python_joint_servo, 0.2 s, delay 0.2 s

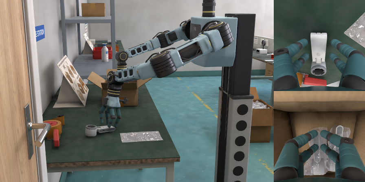R joints 50 66 -68 86 85 -70 21, 470 -368 825, 1 17 -99, 100 -8 0, 5, tips 19 -11 131, 19 10 130, -19 10 131, -19 -10 131. L joints 66 16 -93 66 59 -73 2, 555 97 792, 18 13 -97, -57 82 0, 48, tips 18 32 131, 19 -32 131, -19 -33 131, -19 32 131. Torso joints 727. Base. Camera 540 1588 1328, -8 -97 -25, -100 8 -1
right.servo_j([0.876, 1.147, -1.194, 1.500, 1.481, -1.223, 0.359])
right.gripper.move(0.005)
right.move_thumb(0.019, -0.011, 0.131)
right.move_index(0.019, 0.010, 0.130)
right.move_middle(-0.019, 0.010, 0.131)
right.move_ring(-0.019, -0.010, 0.131)
left.servo_j([1.160, 0.277, -1.619, 1.153, 1.024, -1.272, 0.035])
left.gripper.move(0.048)
left.move_thumb(0.018, 0.032, 0.131)
left.move_index(0.019, -0.032, 0.131)
left.move_middle(-0.019, -0.033, 0.131)
left.move_ring(-0.019, 0.032, 0.131)
torso.move(0.727)
base.move(0.000, 0.000, 0.000)

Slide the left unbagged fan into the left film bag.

right.servo_j([0.939, 1.203, -1.147, 1.578, 1.514, -1.332, 0.389])
right.gripper.move(0.018)
right.move_thumb(0.019, -0.017, 0.131)
right.move_index(0.019, 0.018, 0.131)
right.move_middle(-0.019, 0.016, 0.131)
right.move_ring(-0.019, -0.016, 0.131)
left.servo_j([1.123, 0.253, -1.627, 1.092, 1.002, -1.224, 0.019])
left.move_index(0.019, -0.033, 0.131)
left.move_ring(-0.019, 0.033, 0.131)
